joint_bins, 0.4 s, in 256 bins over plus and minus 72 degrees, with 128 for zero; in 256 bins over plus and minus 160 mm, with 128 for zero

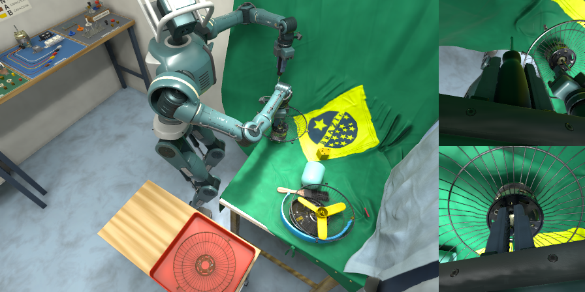R joints 60 3 -75 74 58 -94 60, 452 44 854, -1 -1 -100, -12 99 -1, 7. L joints 85 52 -75 105 -89 101 80, 448 233 1047, 0 -1 -100, 45 -89 1, 29. Torso joints 432. Base. Camera 328 -888 1820, -11 61 -78, 99 14 -4

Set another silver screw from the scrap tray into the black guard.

127 128 127 127 127 130 127 17 128 128 128 128 128 128 128 0 128 128 128 128
